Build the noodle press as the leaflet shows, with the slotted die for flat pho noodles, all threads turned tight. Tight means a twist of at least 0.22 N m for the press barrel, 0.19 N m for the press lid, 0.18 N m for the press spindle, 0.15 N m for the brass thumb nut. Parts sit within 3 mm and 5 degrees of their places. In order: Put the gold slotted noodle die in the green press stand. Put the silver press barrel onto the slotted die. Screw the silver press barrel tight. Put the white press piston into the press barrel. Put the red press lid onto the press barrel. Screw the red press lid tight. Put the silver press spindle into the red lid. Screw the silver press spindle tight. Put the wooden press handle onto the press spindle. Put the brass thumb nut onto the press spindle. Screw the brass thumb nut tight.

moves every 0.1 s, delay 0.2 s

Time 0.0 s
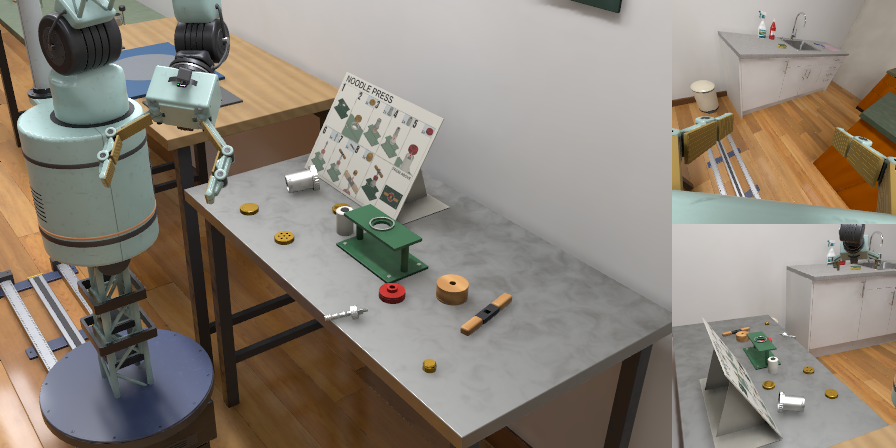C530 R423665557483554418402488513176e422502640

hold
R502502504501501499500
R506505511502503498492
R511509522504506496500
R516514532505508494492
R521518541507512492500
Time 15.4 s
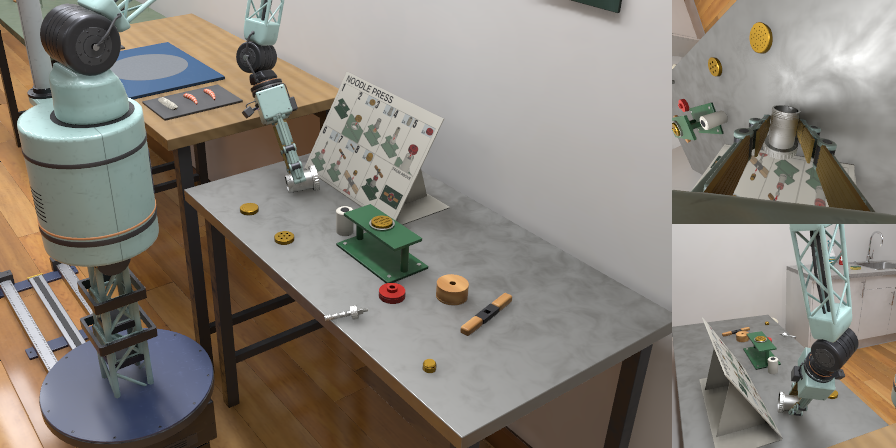C530 R474748740531585457485549586051e463560790

hold
hold
R500493500
R501483499499499500500
R505471495496494500500
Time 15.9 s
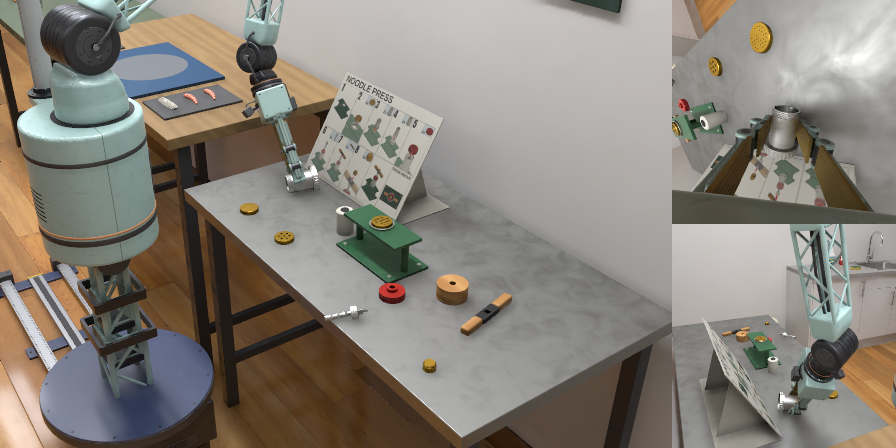C530 R474748740531585457485549586051e463560790

R511462490492487500500
R519457481485478500500
R527455473478471500500
R532457466473468501500
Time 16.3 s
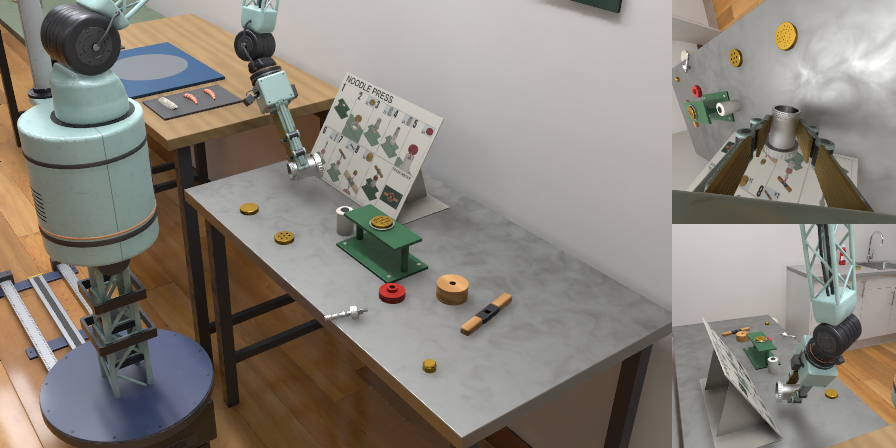C530 R477735737536582456473555579051e459551786

R533460462469469502500
R534465458467471503500
R535471455465474505500
R535480451464478506500
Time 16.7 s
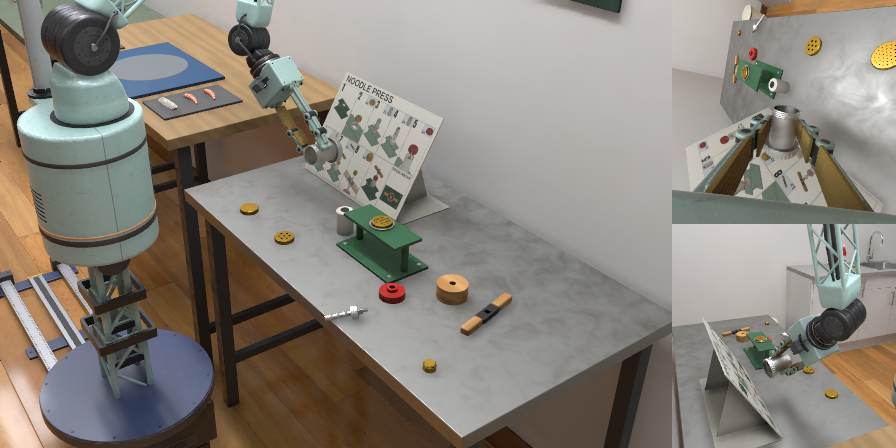C530 R490718723554567450443573537051e460545779

R535488448464481507500
R534495446465483507500
R532500444466486508500
R529503443466488509500
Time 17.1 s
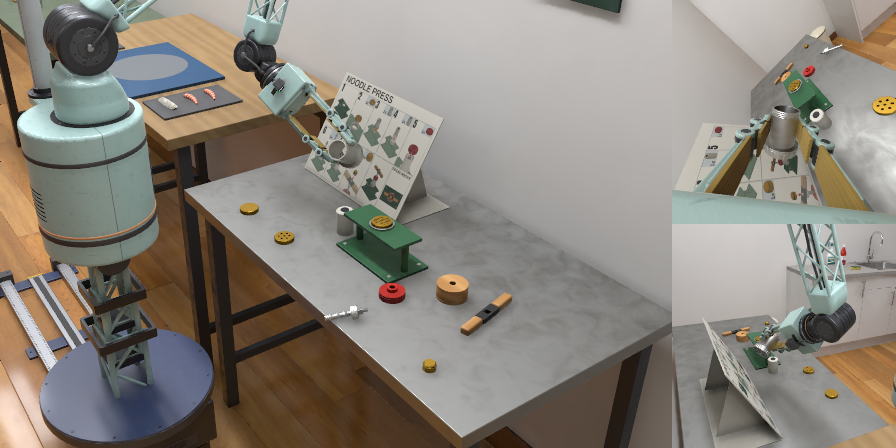C530 R504711703565548441431570481051e474554770

R527504442466490510500
R524506441467491510500
R522508442468493510500
R518509447470495510500
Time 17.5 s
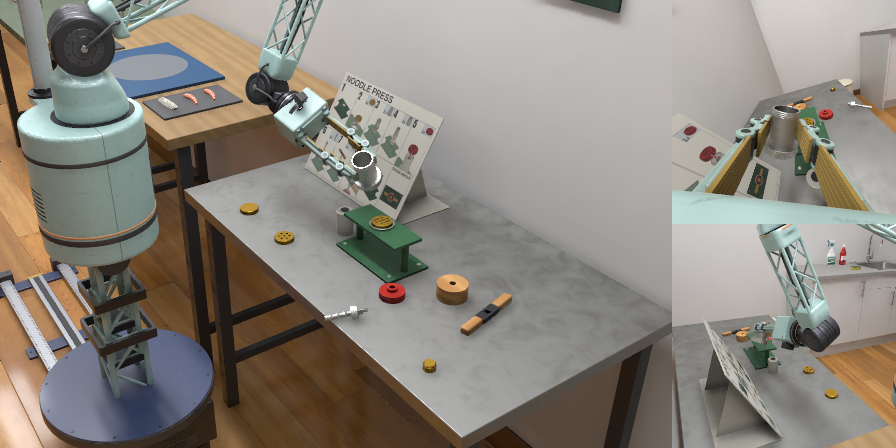C530 R517712679569529434428540443051e494574752

R514510455474497508500
R508513470482498505500
R504517483490499502500
R501513494496499501500
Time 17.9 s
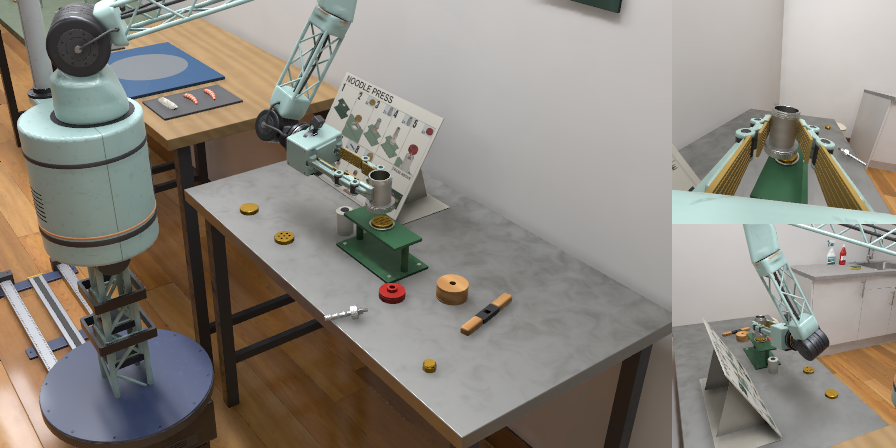C530 R524715659570512430429505430051e509594728

R500507498
R500502499
hold
R500500500
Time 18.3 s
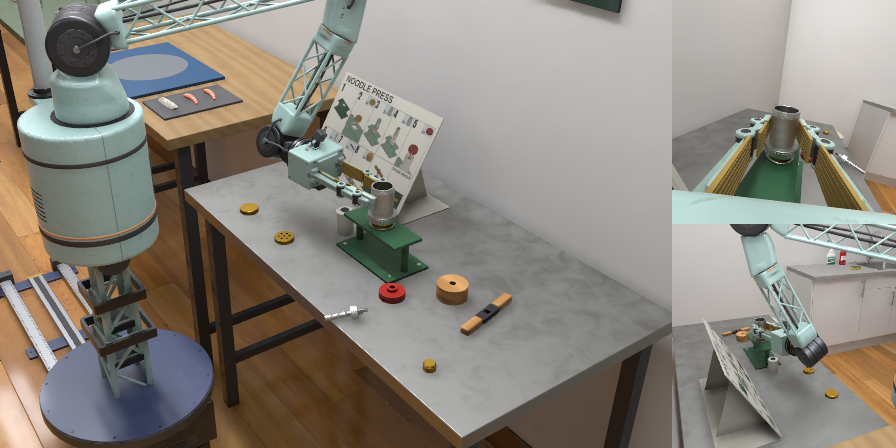C530 R524720656571509430430500429051e512605723

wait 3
R500501500
R500502500
R501503500500500500500
R501504500
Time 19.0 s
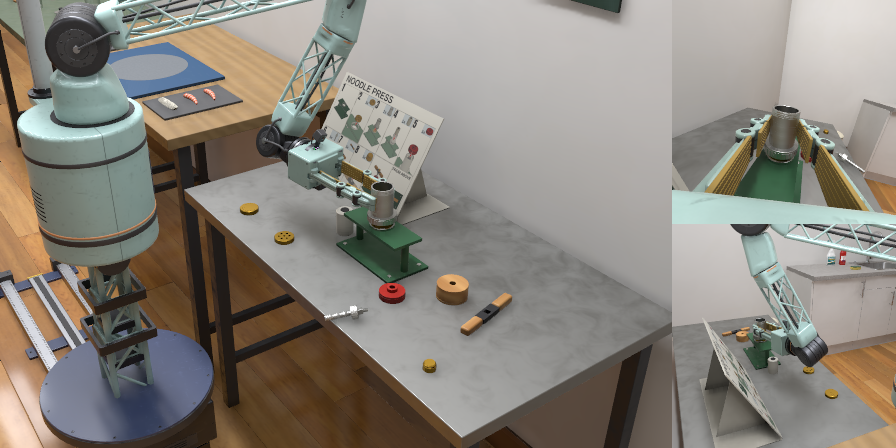C530 R524720656571509430430500429051e512605722

R500504499
R499504500
R499504500
R500505500
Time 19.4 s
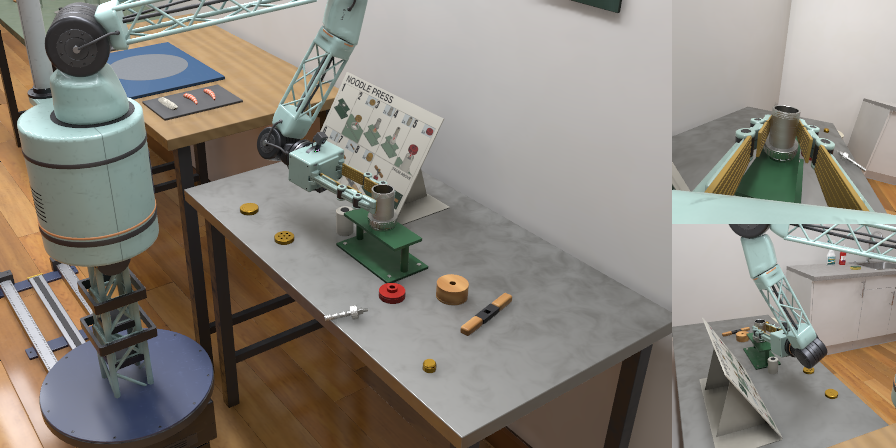C530 R525722656571509430430500429051e513606722

R500504500
R500499500
hold
hold
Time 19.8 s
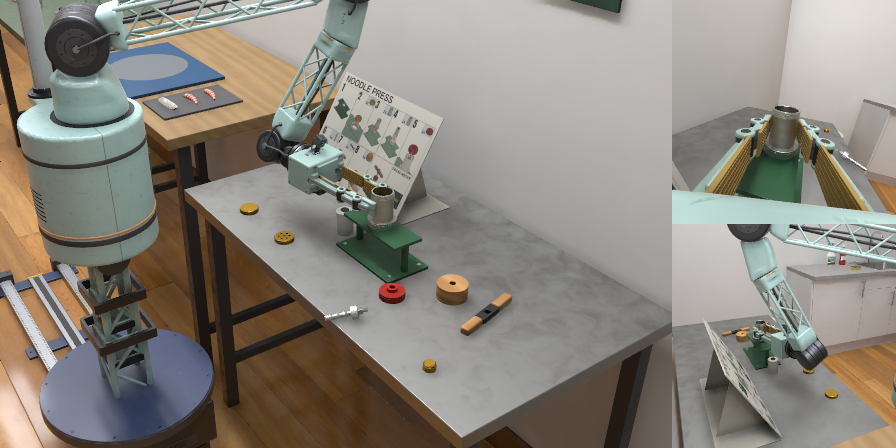C530 R525723656571508430430500429051e513608722

hold
hold
hold
R501500500501500501525
hold
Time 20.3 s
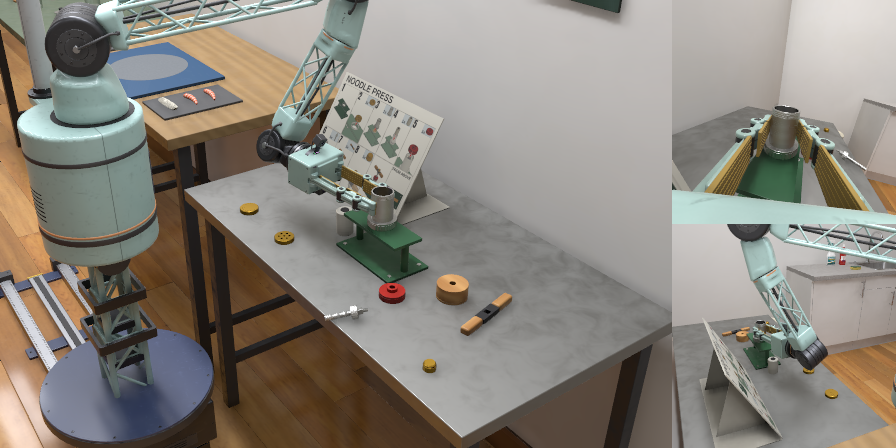C530 R524723656571509430430500429050e513608722

hold
hold
hold
hold
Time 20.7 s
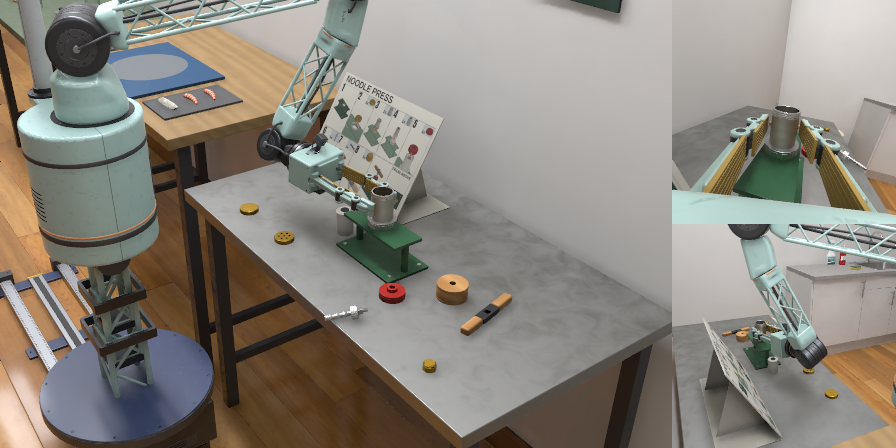C530 R525723656571510430430500429069e513607722

R500500500502501501500
R500499500506501503500
R500497499510502506500
R501495498515502508500
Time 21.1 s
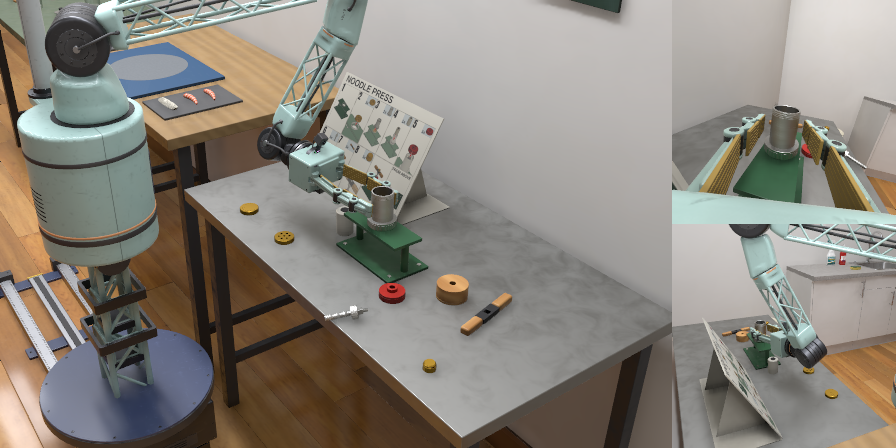C530 R525723656570512430429500429076e513606722

R502495499518502510500
R501495498520503511500
R501495498520502511500
R501495499521502511500
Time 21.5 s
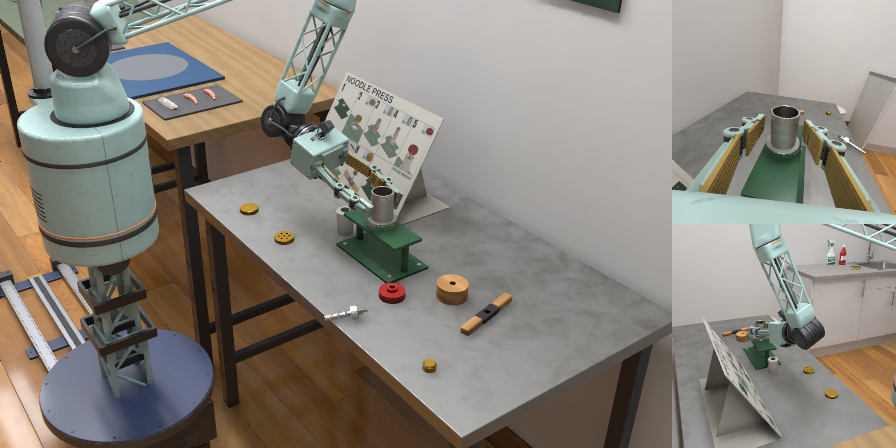C530 R525721655566532433427507432076e508586718

R501494499521501511500
R502493499522500512500
R502493498522499513500
R502492498523498514500
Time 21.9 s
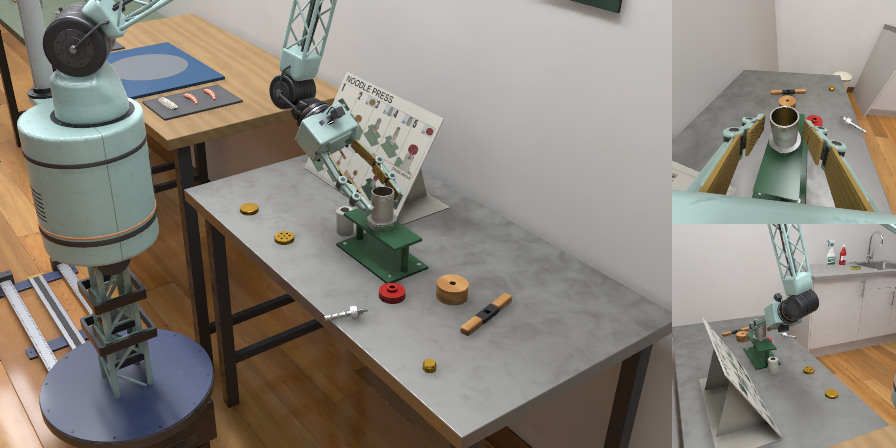C530 R526719655558558443424514437076e496557706

R502492498523496514500
R502491497522494515500
R501492498520492516500
R502492498519492516500
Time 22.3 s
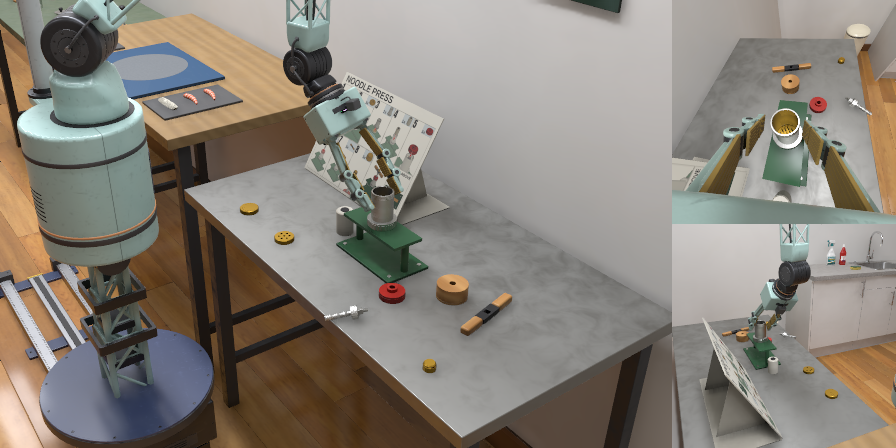C530 R526717654547580464422518440076e478533688

R502493497517494515500
R503494498516495515500
R503495499513489516500
R504495497509481519500
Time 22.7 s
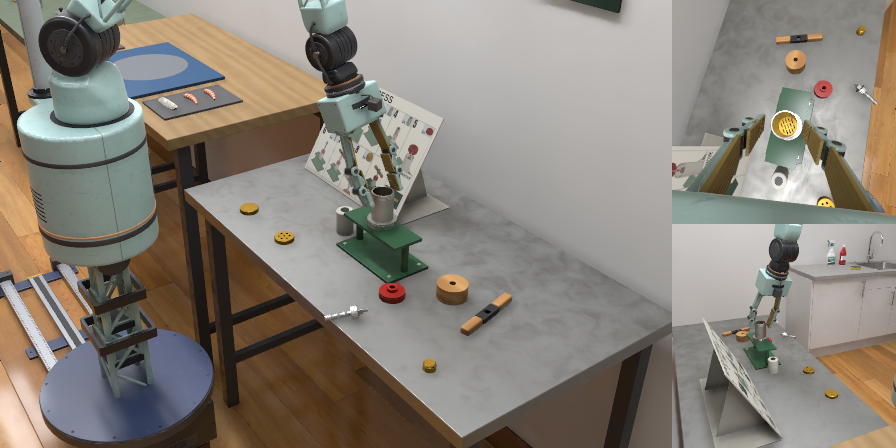C530 R527714654530595487424516437076e466522674

R505495497503476519500
R503501498500475517500
R501507497498481511500
R502512497498490504461
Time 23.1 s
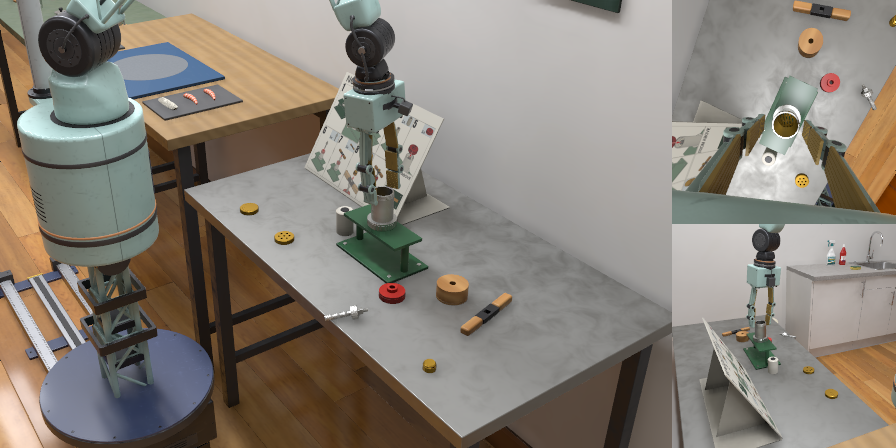C530 R527712653506600501441505420076e466524667

R501512499
hold
hold
R500500500
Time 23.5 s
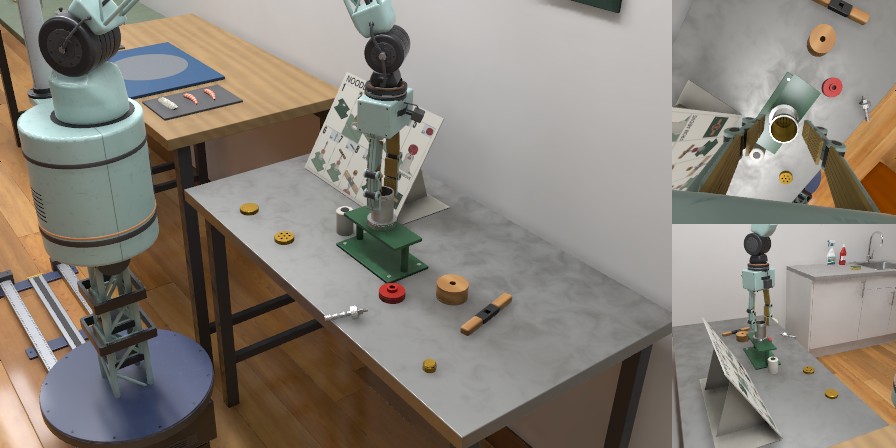C530 R528716652499600500452500412072e471529667

hold
hold
hold
R501501500500517499500
R501501500500534499500
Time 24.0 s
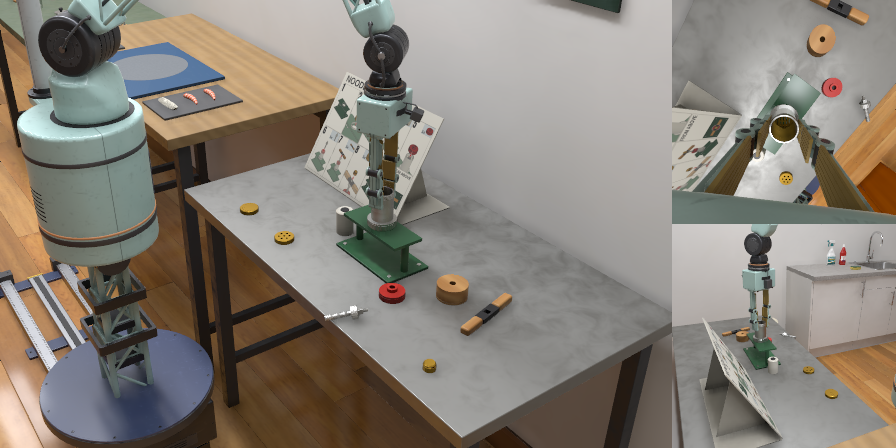C530 R528716652500600500452500412051e471529667

R501501500500542499500
R501501500501543500500
R501501500501543500500
R501501500500543499500
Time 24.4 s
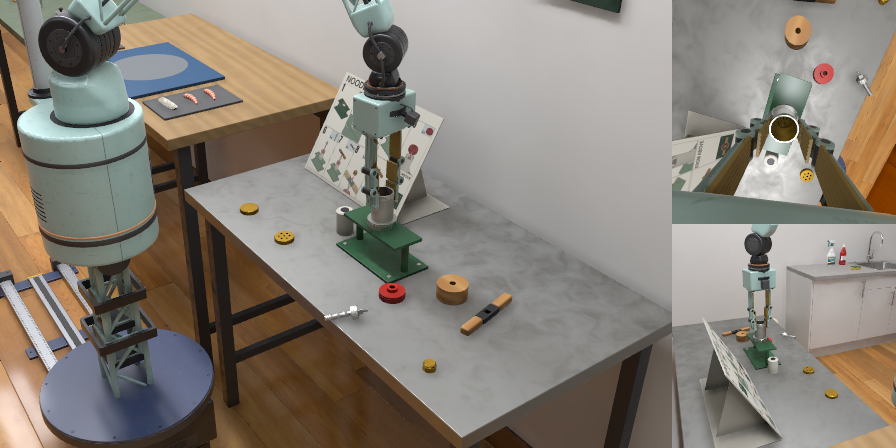C530 R528716652500600499423500437051e471529668

R501501500499542499500
R501501500500542499500
R501501500501542499500
R500501500501543499500
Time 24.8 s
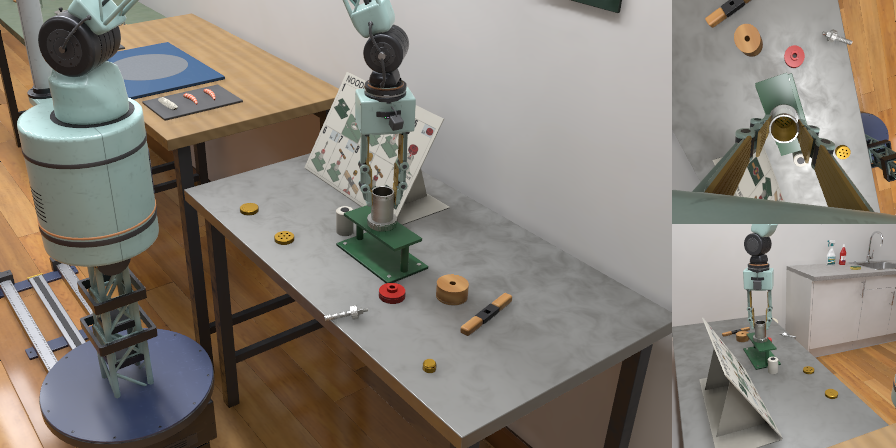C530 R528716652500600499400500493051e471529668

R500501500499543500500
R500501500499542500500
R500501500500542499500
R500501500500542499500
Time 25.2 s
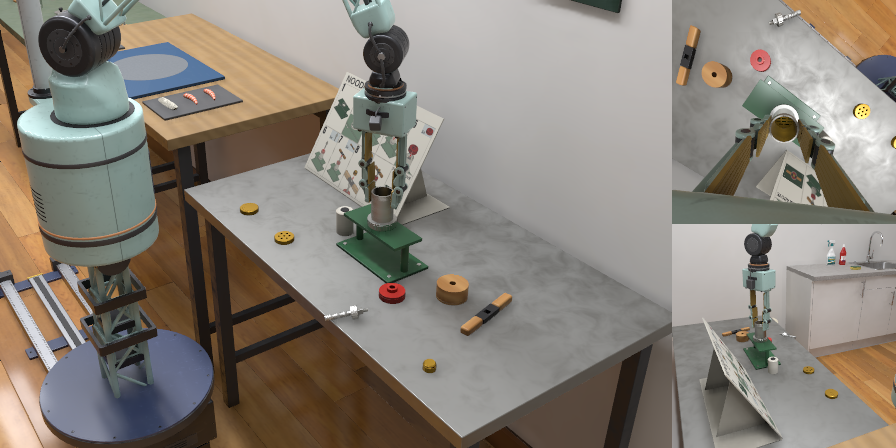C530 R528716652500600500414500552051e471529667

R500501500500542499500
R500501500500542500500
R500501500500543500500
R500501500500543500500
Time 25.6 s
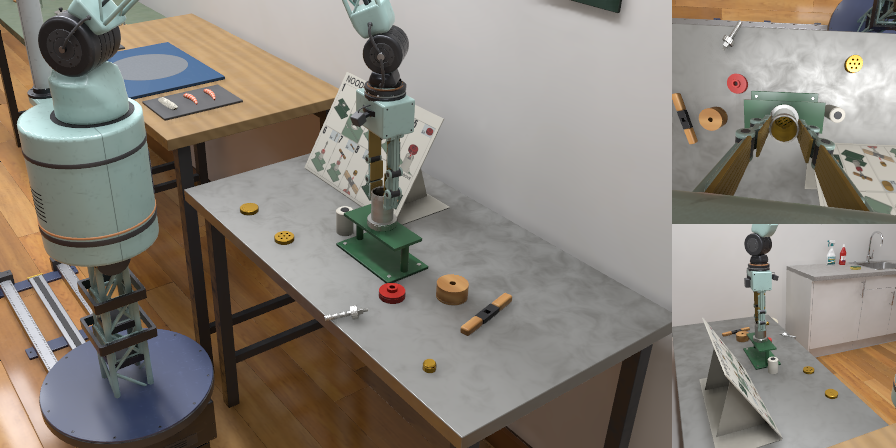C530 R528716652500600500459500591051e471529667

R500501500500542500500
R500501500500542500500
R500501500500542500500
R500501500500542500500
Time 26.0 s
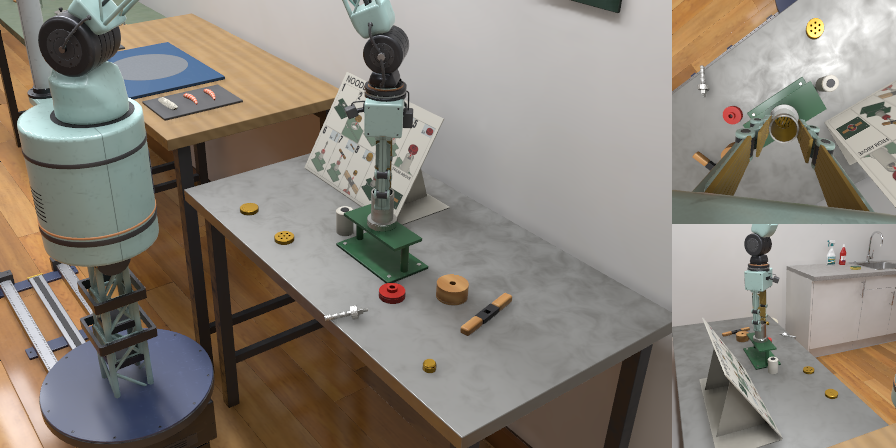C530 R528716652500600500519500598051e471529667

R500501500500542500500
R500501500500542500500
R500501500500542500500
R500501500500542500500
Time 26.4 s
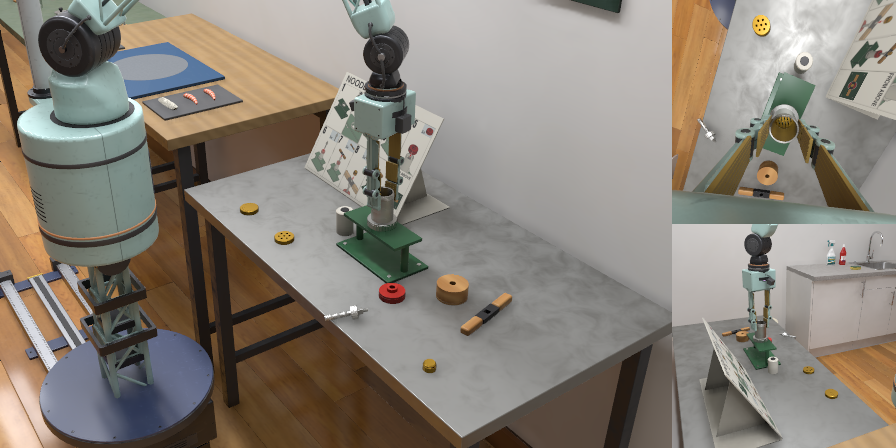C530 R528716652500600500572500570051e471529667

R500501501500542500500
R500501501500542500500
R500501501500543500500
R500501501500542499500
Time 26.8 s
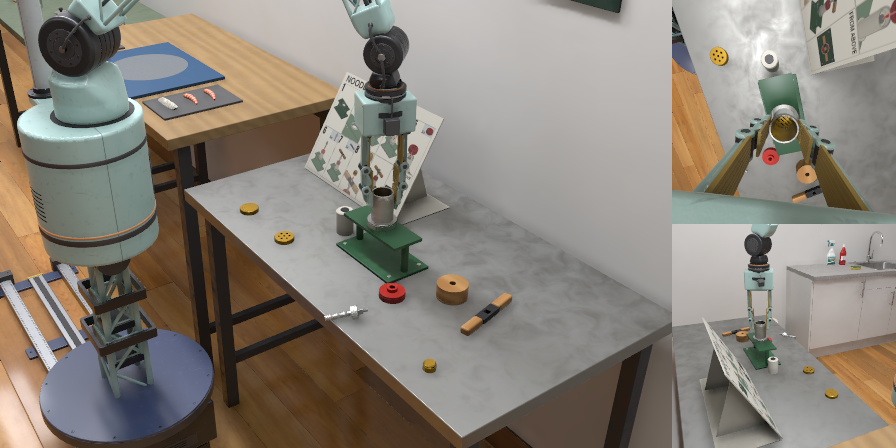C530 R528716652500600500599500516051e471529667

R500501501500542499500
R500501501500542499500
R500501501500542499500
R500501501500542499500
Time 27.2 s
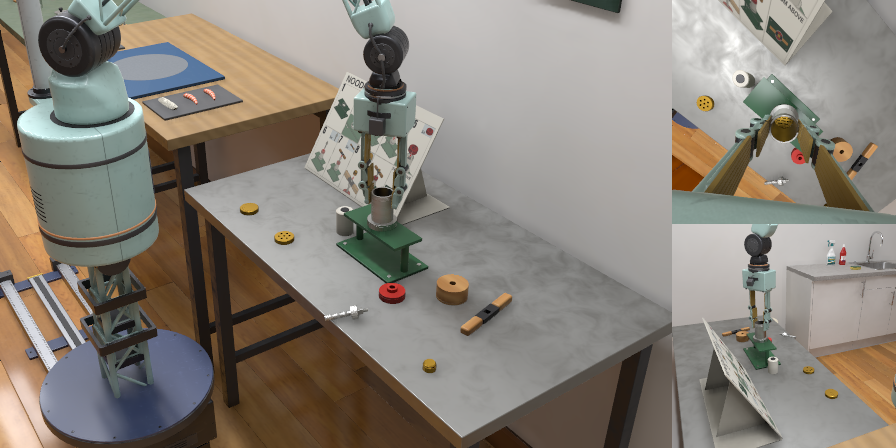C530 R528717652500600500590500456051e472529667

R500501501500542499500
R500501501500542499500
R500501501500543499500
R500501501500540500510
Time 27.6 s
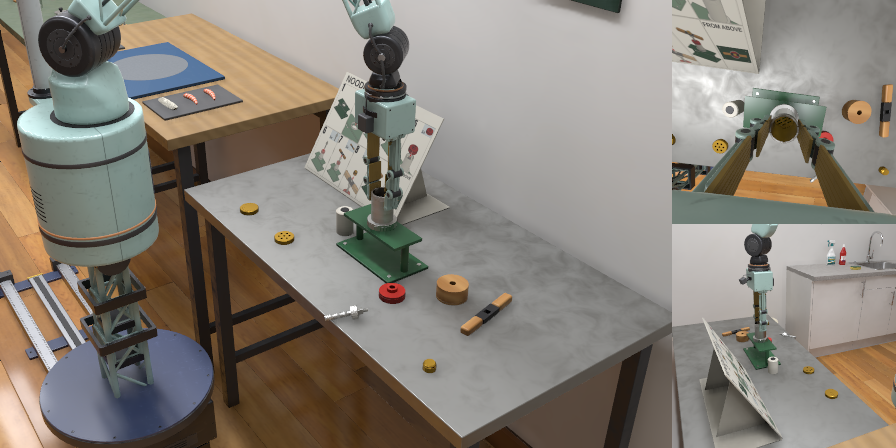C530 R528717652500600500549500413051e472529667

R501501501500527500500
R501501501500513500500
hold
R500500500
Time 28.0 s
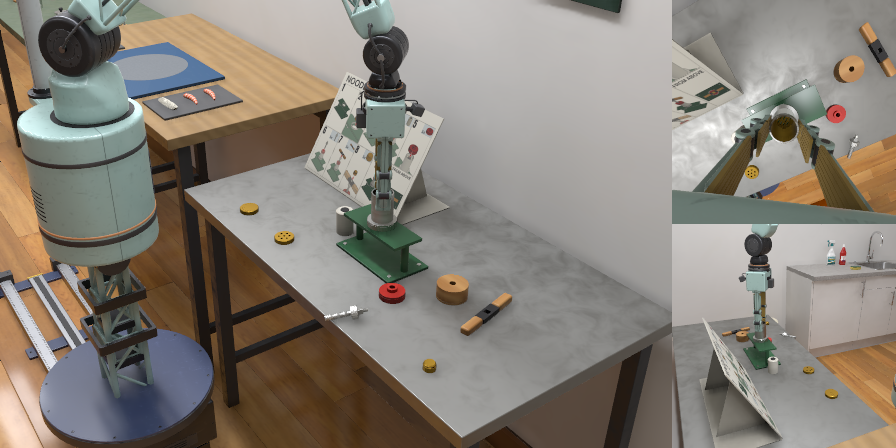C530 R528717652500600500498500400053e472529667

hold
hold
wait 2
R500500500500483500500
R500500500500466500500
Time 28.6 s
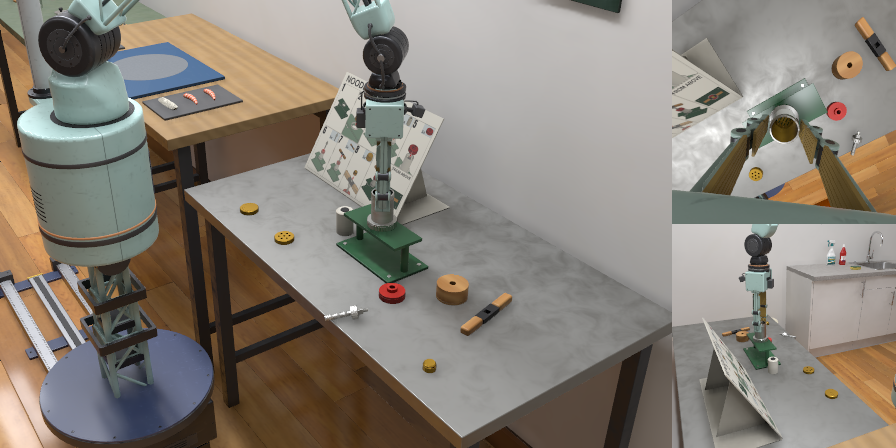C530 R528717652500600500495500400061e472530667

R500500500500458500500
R500500500500458500500
R501500500500458500500
R500500500500457500500
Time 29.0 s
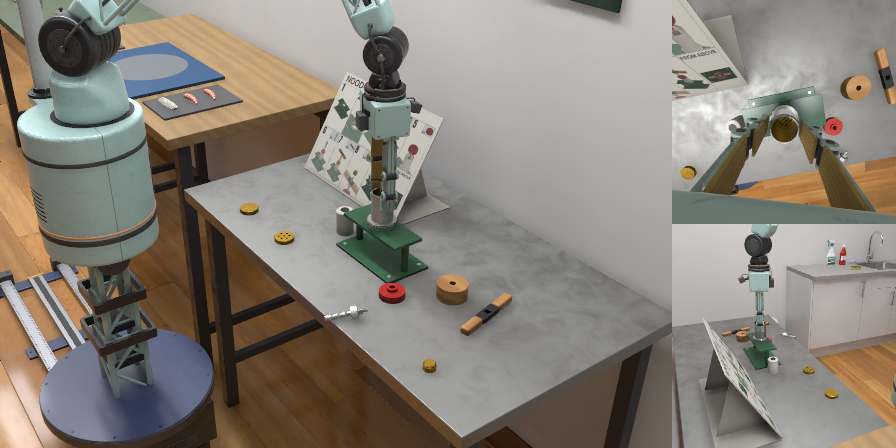C530 R528717652500600500532500405061e472530667

R500500500500457500500
R500500500500458500500
R500500500500458500500
R500500500500458500500
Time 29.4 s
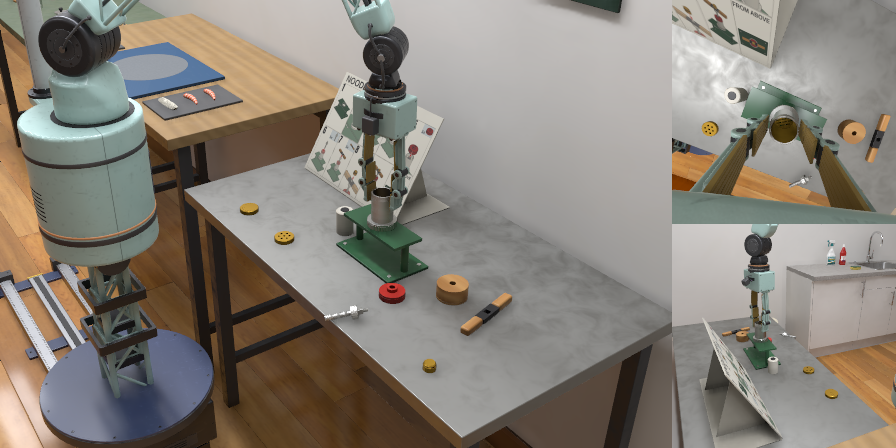C530 R528717652500600500581500442061e472530667

R500500500500457500500
R500500500500458500500
R500500500500458500500
R500500500500458500500
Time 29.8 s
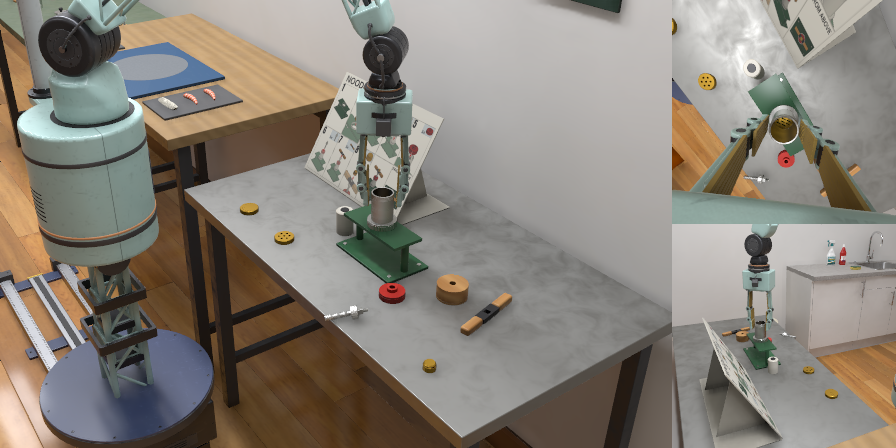C530 R528717652500600500600500499061e472530667

R500500499500458500500
R500500500500457500500
R500500500500457500500
R500500500499458500500
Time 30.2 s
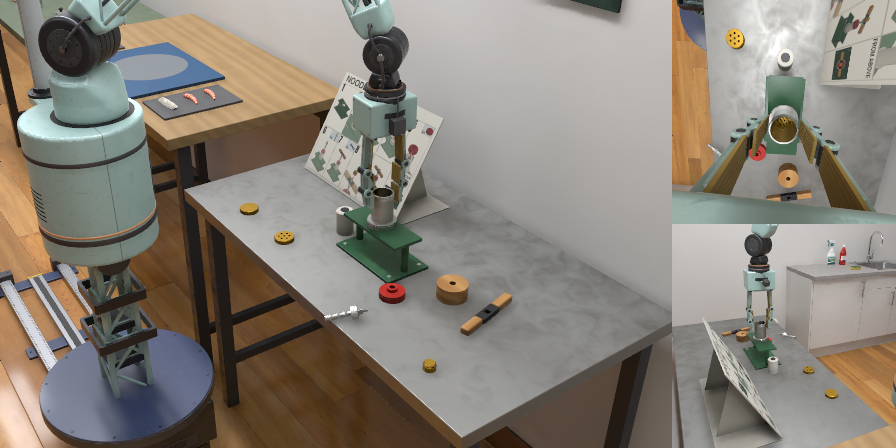C530 R528717652500600500587500550061e472530667

R500500500499458500500
R500500500500458500500
R500500500500458500500
R500500500500458500500
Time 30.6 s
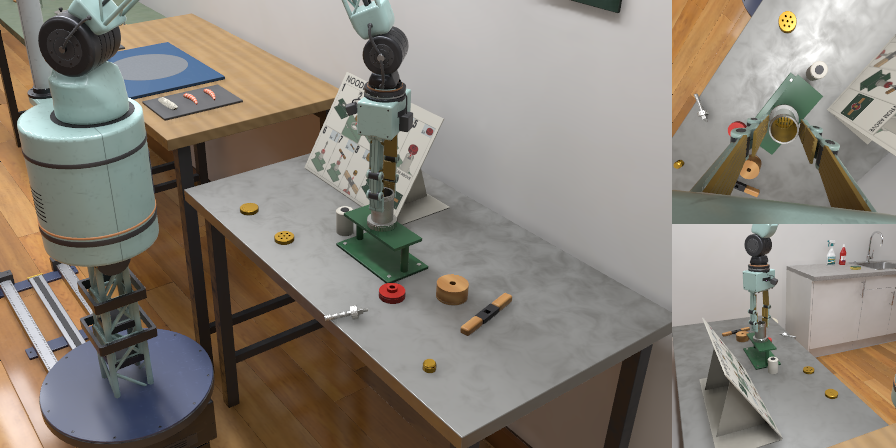C530 R528717652500600500535500594061e472529667

R500500500500457500500
R500500500500457500500
R500500500500458500500
R500500500500458500500
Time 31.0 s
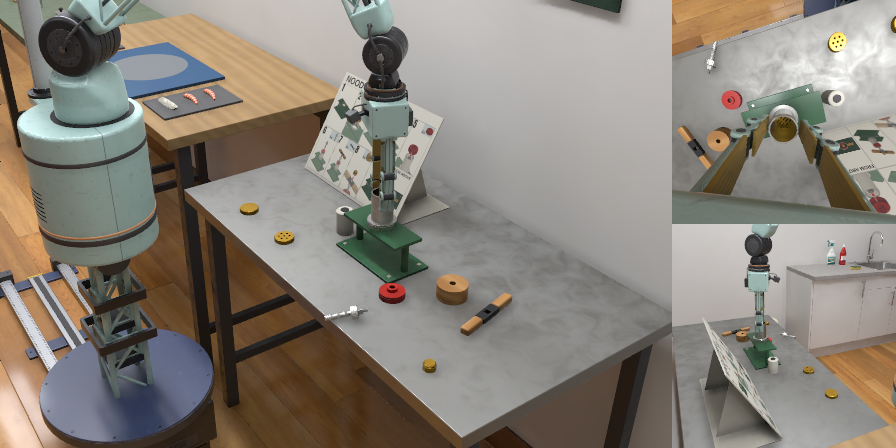C530 R528717652500600500474500597061e472529667

R500500500500458500500
R500500500499460500476
R500500500499473500500
R500500500500487500500
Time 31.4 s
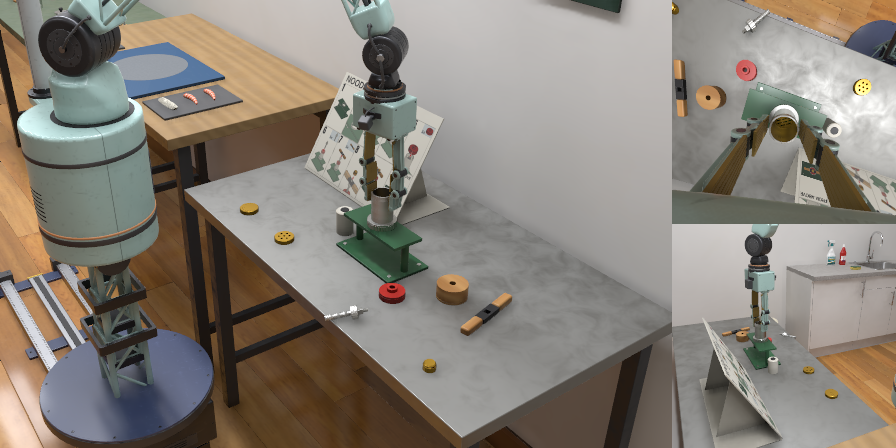C530 R528717652500600500423500564061e472529667

R500500500500496500500
hold
hold
hold
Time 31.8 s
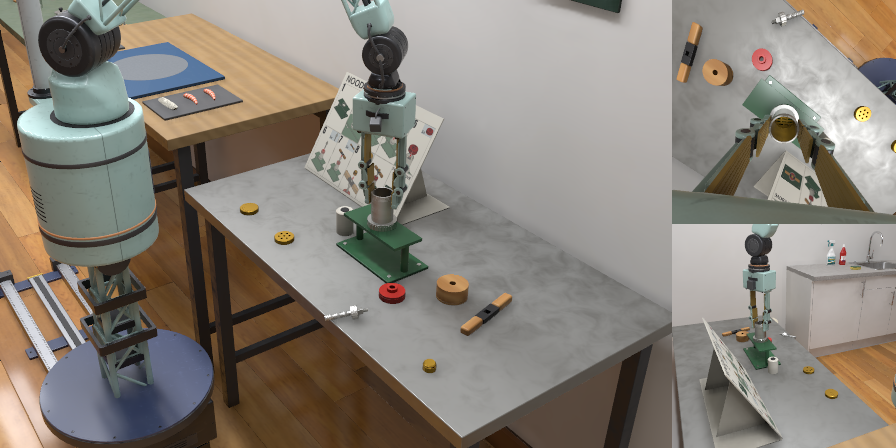C530 R528717652501600500409501542051e471529667

hold
R500500500500516500500
R500500500500533500500
R500500500500541500500
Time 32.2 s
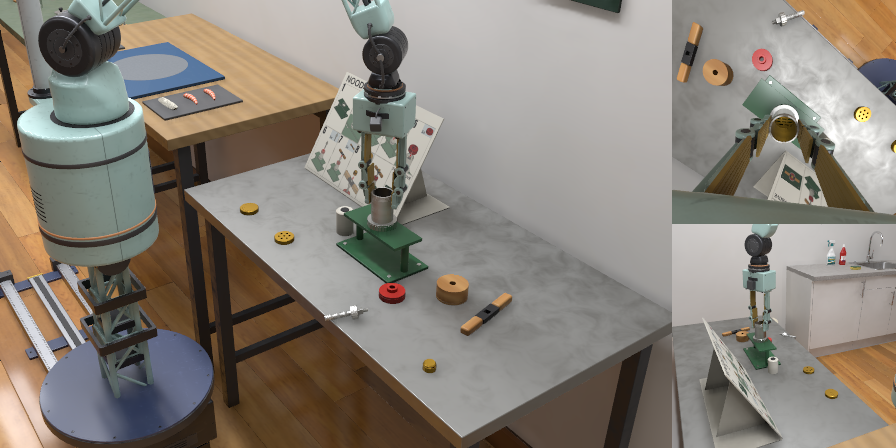C530 R528717652500600500410501544051e472529667

R500500500500541500500
R500500500501541500500
R500500500501541500500
R500500500500540500500
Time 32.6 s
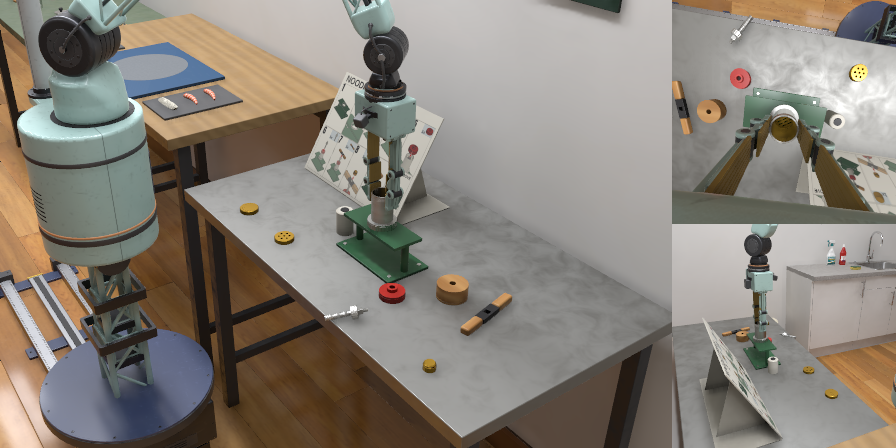C530 R528717652500600499449501586051e472530667

R500500500500540500500
R500500500500541500500
R499500500500541499500
R500500500500541500500
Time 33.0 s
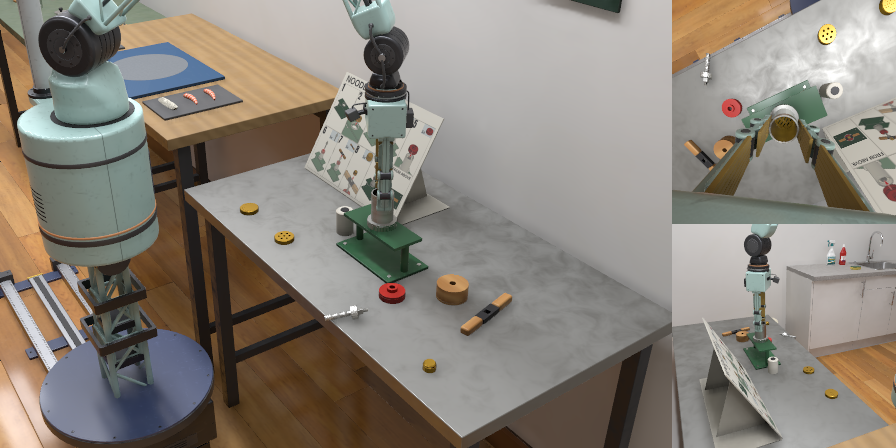C530 R528717652500600499505501600051e472530667

R500500500501541500500
R500500501501541500500
R500500501500540499500
R500500501500541499500
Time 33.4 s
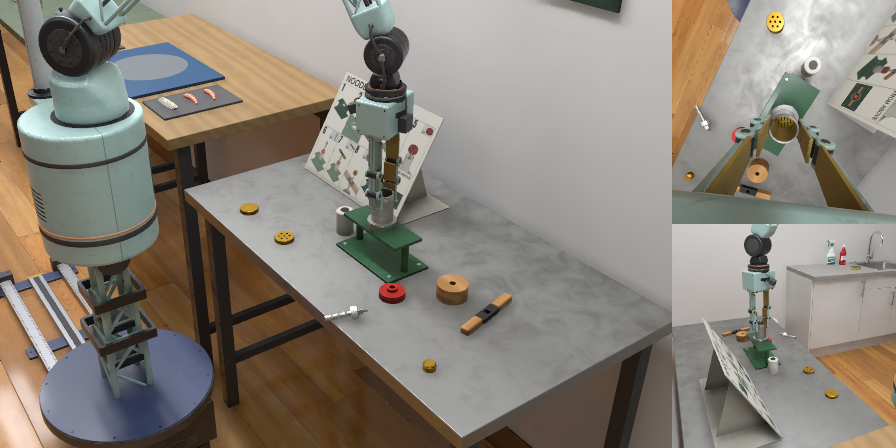C530 R528717652500600500560500580051e472530667

R500500501501541500500
R500500501502541500500
R500500501501541499500
R500500501500541499500
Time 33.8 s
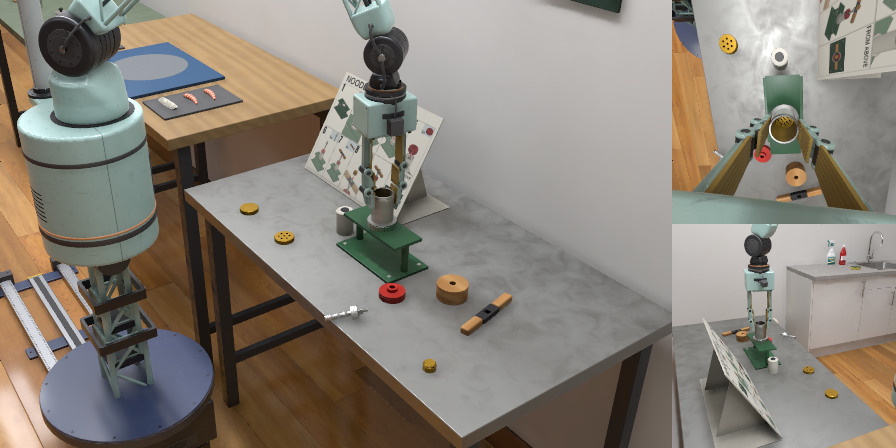C530 R528717652500600499594500533051e472530667

R500500501500540499500
R500500501501540499500
R500500501501541499500
R500500501500541499500
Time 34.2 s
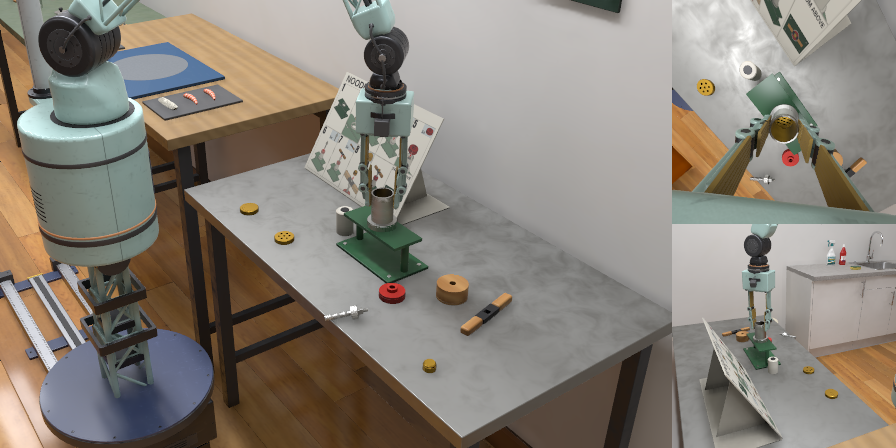C530 R528717652500600499597500476051e472530667

R501500501500540499500
R501500501500535499500
R500500501501530499500
R500500500501527500500
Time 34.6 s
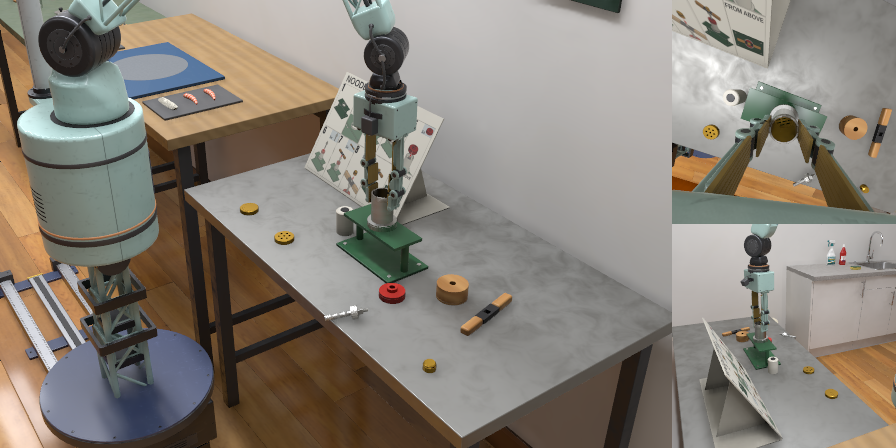C530 R528717652500600499568500427051e472530667

R500500500501526500500
R500500500500527500500
R499500500500526500500
R499500500500519500500
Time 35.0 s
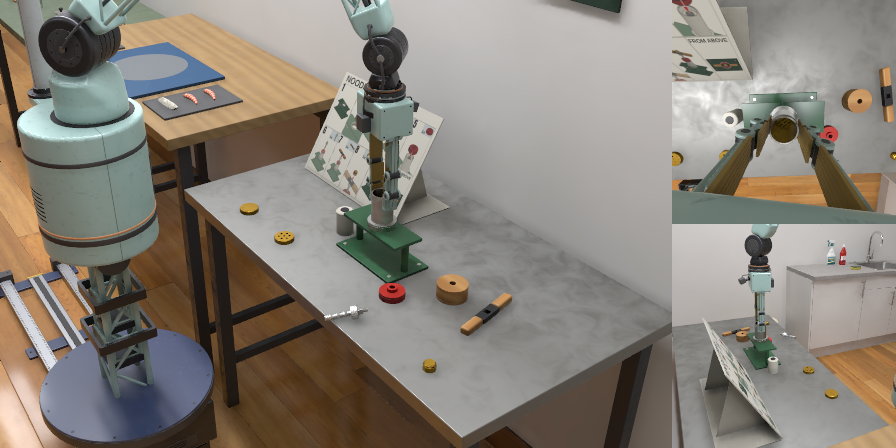C530 R528717652501600500537500407051e472530667

R500500500501510501500
R500500500501505501500
hold
hold
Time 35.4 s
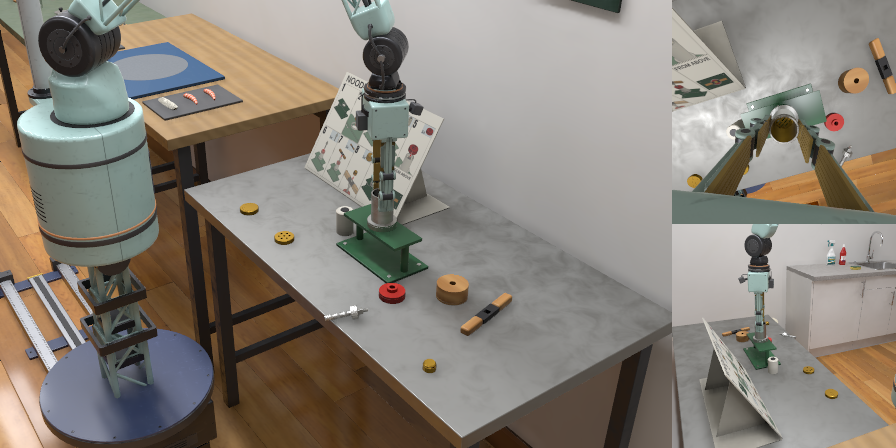C530 R528717652500600500515500401051e472530667

R500500500500500500510
hold
hold
hold
